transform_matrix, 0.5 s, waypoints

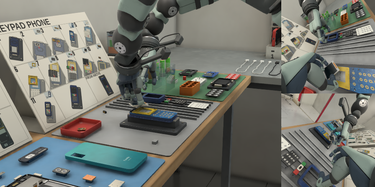R 533 -89 56, -11 0 -99, -1 100 0, 34, tips 13 7 93, 13 72 94, 5 37 62, -8 34 55. L 501 53 47, -22 -3 -97, -69 71 14, 20, tips 14 -16 91, 14 -60 92, 5 -37 56, -8 -35 50. Base. Camera 62 909 354, 43 -86 -28, -90 -44 -2
right matrix: -0.993 -0.013 -0.115 0.533 -0.014 1.000 0.001 -0.089 0.115 0.002 -0.993 0.056; gripper: 0.034; thumb: 0.013 0.007 0.093; index: 0.013 0.072 0.094; middle: 0.005 0.037 0.062; ring: -0.008 0.034 0.055
left matrix: -0.687 -0.691 -0.224 0.501 -0.705 0.709 -0.026 0.053 0.177 0.140 -0.974 0.047; gripper: 0.020; thumb: 0.014 -0.016 0.091; index: 0.014 -0.060 0.092; middle: 0.005 -0.037 0.056; ring: -0.008 -0.035 0.050
base: 0.000 0.000 0.000

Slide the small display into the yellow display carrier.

right matrix: -0.993 -0.013 -0.115 0.533 -0.013 1.000 0.000 -0.089 0.115 0.002 -0.993 0.056
left matrix: -0.888 -0.420 -0.190 0.490 -0.428 0.904 0.000 0.057 0.171 0.082 -0.982 0.047; gripper: 0.017; thumb: 0.013 -0.017 0.090; index: 0.014 -0.058 0.091
